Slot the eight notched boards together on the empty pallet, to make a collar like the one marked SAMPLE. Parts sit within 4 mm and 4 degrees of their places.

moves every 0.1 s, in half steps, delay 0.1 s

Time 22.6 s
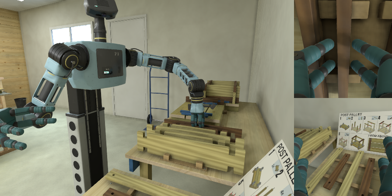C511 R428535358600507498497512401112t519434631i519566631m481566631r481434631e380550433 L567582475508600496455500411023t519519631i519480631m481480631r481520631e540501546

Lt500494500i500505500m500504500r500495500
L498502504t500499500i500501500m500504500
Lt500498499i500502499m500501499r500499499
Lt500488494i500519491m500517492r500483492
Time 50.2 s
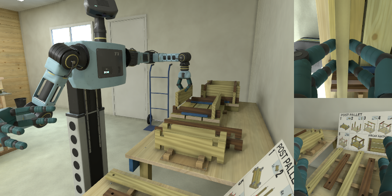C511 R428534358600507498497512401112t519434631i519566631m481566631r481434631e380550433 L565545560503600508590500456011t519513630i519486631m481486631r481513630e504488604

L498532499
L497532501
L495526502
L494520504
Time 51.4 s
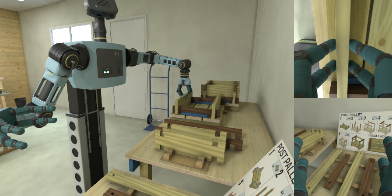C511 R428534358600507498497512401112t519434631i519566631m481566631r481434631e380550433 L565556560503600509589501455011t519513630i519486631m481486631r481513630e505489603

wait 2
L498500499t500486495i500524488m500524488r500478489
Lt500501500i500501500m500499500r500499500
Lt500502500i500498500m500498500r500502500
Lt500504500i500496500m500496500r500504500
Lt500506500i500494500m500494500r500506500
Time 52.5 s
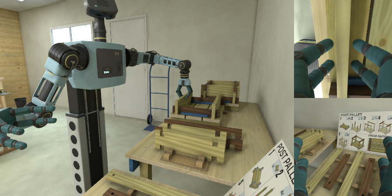C511 R428534358600507498497512401112t519434631i519566631m481566631r481434631e380550433 L565557560503600509589501455028t519522631i519478631m481478631r481521631e506489603

L499464502
L497436492500504500500
L494408477502508496500
L488406447502516492500
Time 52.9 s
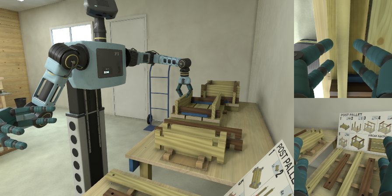C511 R428534358600507498497512401112t519434631i519566631m481566631r481434631e380550433 L565553560503600509589501455028t519522631i519478631m481478631r481522631e505489603

L482426413504526487500
L476458386506534483500
L473486369508540479500
L471504363506544478500
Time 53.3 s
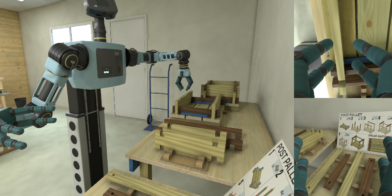C511 R428534358600507498497512401112t519434631i519566631m481566631r481434631e380550433 L563540549511599510583497445027t519522631i519478631m481478631r481522631e508488601

L471512363506544478500
L469514363504544478500e575514432
L469516363504544478500e576514421
L469516363505544476500e576512408
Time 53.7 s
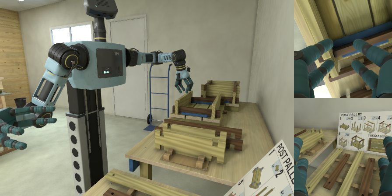C511 R428534358600507498497512401112t519434631i519566631m481566631r481434631e380550433 L559541527525596511567491427027t519522631i519478631m481478631r481522631e520491593

L469516363505544476500
L469516363505544476500
L469516363506544478500
L471516363506544478500
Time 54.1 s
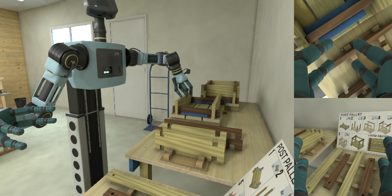C511 R428534358600507498497512401112t519434631i519566631m481566631r481434631e380550433 L556544507538592507549487414027t519522631i519478631m481478631r481522631e532493577

L469516363506546478500
L471516363505546476500
L470516365505544476500e520510376
L470516365505544476500e511506376
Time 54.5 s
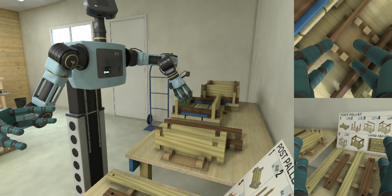C511 R428535358600507498497512401112t519434631i519566631m481566631r481434631e380550433 L551547482551586499522487403027t519522631i519478631m481478631r481522631e539496557

L472516366504544478500e503502381
L472516366504546478500
L472516366504546478500
L474516367505544476500
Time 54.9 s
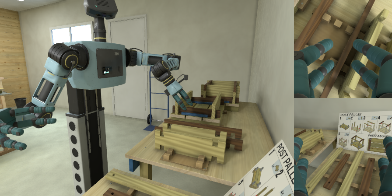C511 R428535358600507498497512401112t519434631i519566631m481566631r481434631e380550433 L547549460560580489497489401027t519522631i519478631m481478631r481522631e541497537

L474516367505544476500
L475520370504544478500
L475528374504542478500
L480538395504536482500
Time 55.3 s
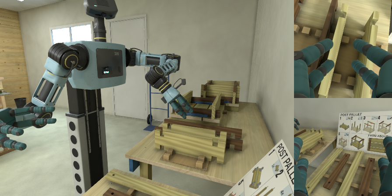C511 R428535358600507498497512401112t519434631i519566631m481566631r481434631e380550433 L544551440565573479475494403027t519522631i519478631m481478631r481522631e537498520

L487546427502526487500
L493542459499516493500
hold
L499514497498504499500
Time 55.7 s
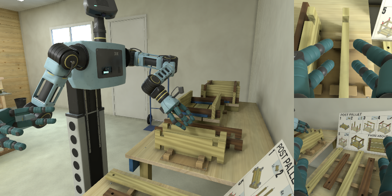C511 R428535358600507498497512401112t519434631i519566631m481566631r481434631e380550433 L540558423567567468457500410027t519522631i519478631m481478631r481522631e531501509

L501504503500502500500
hold
hold
L503518504
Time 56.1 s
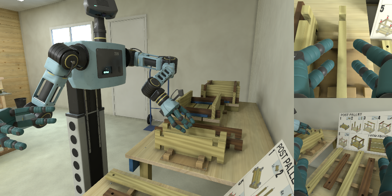C511 R428535358600507498497512401112t519434631i519566631m481566631r481434631e380550433 L540560422566567467455500411027t519522631i519478631m481478631r481522631e531502509

L505538504
L502556505
L500560504
L498560504e487520489
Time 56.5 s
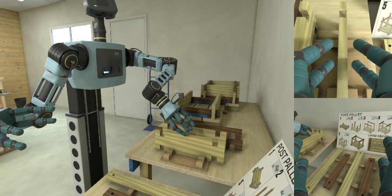C511 R428535358600507498497512401112t519434631i519566631m481566631r481434631e380550433 L541565422566567467455500411027t519522631i519478631m481478631r481522631e530504509

L499554502e489504486
L500540504
L500524504t500496500i500506500m500506500r500495500
hold
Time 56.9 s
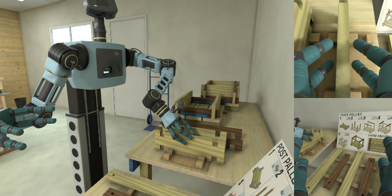C511 R428535358600507498497512401112t519434631i519566631m481566631r481434631e380550433 L541573422567567467455500411027t519522631i519478631m481478631r481522631e529506507

L499504502t500496500i500506500m500506500r500495500
L499502502t500496500i500506500m500506500r500495500
Lt500496500i500506500m500506500r500495500
Lt500496500i500501499m500501499r500500501
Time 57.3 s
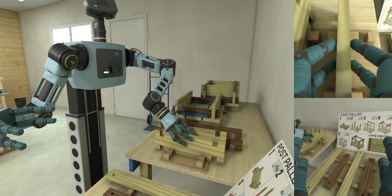C511 R428535358600507498497512401112t519434631i519566631m481566631r481434631e380550433 L541575422566567467455500411016t519517631i519484631m481484631r481517631e528506506

Lt500491496i500517492m500517492r500484493
Lt500480490i500532481m500532481r500468482
Lt500473483i500542469m500542469r500459470
Lt500474485i500541471m500540471
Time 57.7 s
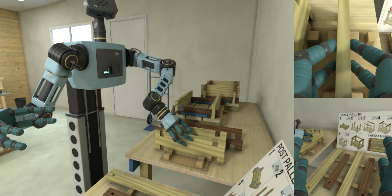C511 R428535358600507498497512401112t519434631i519566631m481566631r481434631e380550433 L541575422566567467455500411012t519514630i519487631m481487631r481514631e528507506

L498498504r500461472
L499498506m500540471
hold
hold
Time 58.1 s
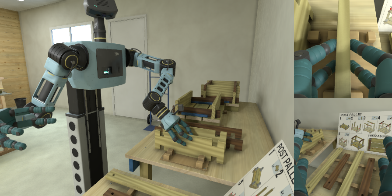C511 R428535358600507498497512401112t519434631i519566631m481566631r481434631e380550433 L541575423566567467455500411011t519514630i519487631m481487631r481514630e528507506

hold
hold
L499476502
L499452502
L499414502
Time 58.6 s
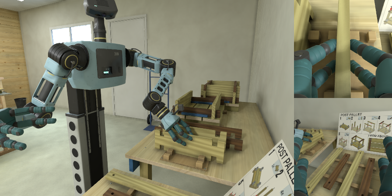C511 R428535358600507498497512401112t519434631i519566631m481566631r481434631e380550433 L541575423566567467455500411011t519514630i519487631m481487631r481514630e529506507

L498386504
L498366504
L500356504
L506354514
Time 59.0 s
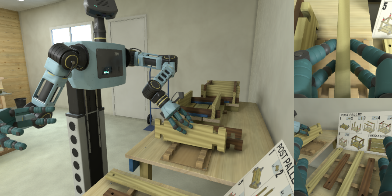C511 R428535358600507498498512401112t519434631i519566631m481566631r481434631e380550433 L541560423566567467455500411011t519514630i519487631m481487631r481514630e532498509

L514358531
L530384561
L544414593
L557450617
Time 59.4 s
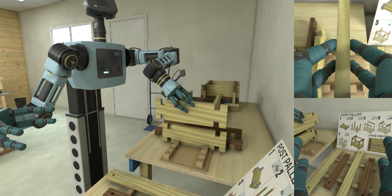C511 R428535358600507498498512401112t519434631i519566631m481566631r481434631e380550433 L542538427566567466455500411011t519514630i519487631m481487631r481514630e535488515

L561474630
L565488636
L564496638e508492647
L564498638
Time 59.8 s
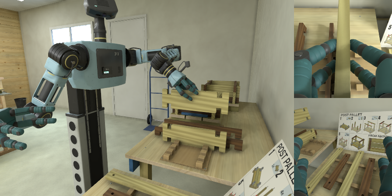C511 R428535358600507498498512401112t519434631i519566631m481566631r481434631e380550433 L552532445566567466455500411011t519514629i519487631m481487631r481514630e541484535

L564498638
L564498638
L563500640
L561500639
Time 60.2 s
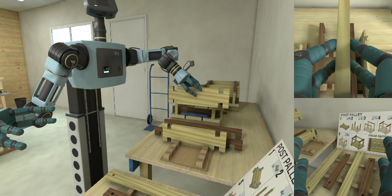C511 R428535358600507498498512401112t519434631i519566631m481566631r481434631e380549433 L562532467566567466455500411011t519514629i519487631m481487631r481514630e539484560

L559498638
L559498638
L559498638
L557498639
